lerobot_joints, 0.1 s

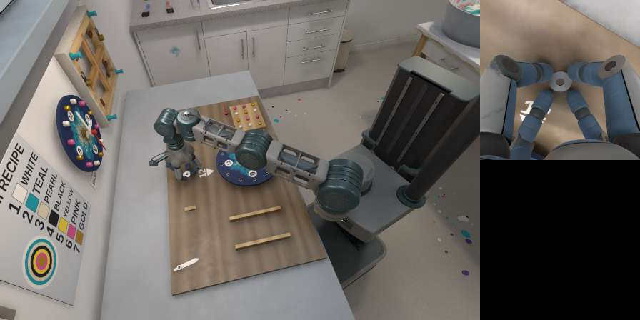R joints -23 75 71 20 -10 89 84, 560 -358 30, 1 0 -100, -59 -81 0, 31, tips 0 -25 157, 26 0 158, 0 25 157, -25 0 157. Torso joints 541. Base. Camera 634 302 839, -27 -57 -77, -87 49 -6
{"j1.pos": -22.8, "j2.pos": 74.7, "j3.pos": 70.6, "j4.pos": 19.6, "j5.pos": -9.6, "j6.pos": 89.5, "j7.pos": 83.6, "grip.pos": 19, "thumb_x.pos": 0.0, "thumb_y.pos": -24.9, "thumb_z.pos": 157.4, "index_x.pos": 25.6, "index_y.pos": 0.0, "index_z.pos": 157.7, "middle_x.pos": 0.0, "middle_y.pos": 25.1, "middle_z.pos": 157.5, "ring_x.pos": -24.9, "ring_y.pos": 0.0, "ring_z.pos": 157.4, "t1.pos": 541.0, "forward.pos": 0.0, "left.pos": 0.0, "turn_left.pos": 0.0}

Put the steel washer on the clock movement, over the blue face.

{"j1.pos": -22.8, "j2.pos": 74.7, "j3.pos": 70.4, "j4.pos": 19.8, "j5.pos": -9.7, "j6.pos": 89.4, "j7.pos": 83.6, "grip.pos": 13, "thumb_x.pos": 0.0, "thumb_y.pos": -20.0, "thumb_z.pos": 157.4, "index_x.pos": 19.7, "index_y.pos": 0.0, "index_z.pos": 157.7, "middle_x.pos": 0.0, "middle_y.pos": 20.1, "middle_z.pos": 157.5, "ring_x.pos": -19.9, "ring_y.pos": 0.0, "ring_z.pos": 157.4, "t1.pos": 540.9, "forward.pos": 0.0, "left.pos": 0.0, "turn_left.pos": 0.0}
